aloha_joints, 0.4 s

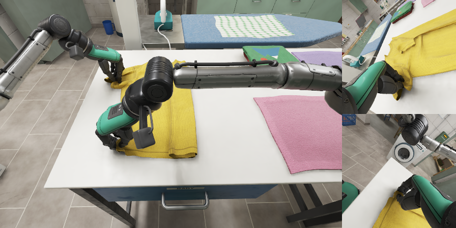R joints 93 23 -93 111 86 -51 -2, 347 123 916, 0 0 -100, -1 100 0, 0, tips 13 49 119, 19 59 126, 3 58 126, -13 51 122, -28 52 110. L joints 62 36 -38 76 76 -77 -35, 613 194 916, 0 0 -100, -55 84 0, 0, tips 14 -42 125, 22 -53 126, 1 -50 125, -13 -47 122, -28 -49 110. Torso joints 236. Base. Head 0 42. Camera 140 0 1283, 65 0 -76, 0 -100 0
[1.083, 0.634, -0.662, 1.323, 1.319, -1.343, -0.619, 0.00, 0.014, -0.042, 0.125, 0.022, -0.053, 0.126, 0.001, -0.050, 0.125, -0.013, -0.047, 0.122, -0.028, -0.049, 0.110, 1.621, 0.397, -1.615, 1.946, 1.493, -0.887, -0.034, 0.00, 0.013, 0.049, 0.119, 0.019, 0.059, 0.126, 0.003, 0.058, 0.126, -0.013, 0.051, 0.122, -0.028, 0.052, 0.110, 0.236, 0.000, 0.000, 0.000, -0.002, 0.734]

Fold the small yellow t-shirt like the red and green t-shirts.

[1.138, 0.613, -0.681, 1.310, 1.316, -1.400, -0.640, 0.00, 0.021, -0.082, 0.102, 0.018, -0.028, 0.114, 0.005, -0.040, 0.120, -0.013, -0.047, 0.122, -0.028, -0.049, 0.110, 1.630, 0.423, -1.616, 1.969, 1.504, -0.858, -0.039, 0.00, 0.019, 0.073, 0.105, 0.020, 0.034, 0.115, 0.005, 0.046, 0.120, -0.013, 0.051, 0.122, -0.028, 0.053, 0.110, 0.235, 0.000, 0.000, 0.000, -0.003, 0.734]
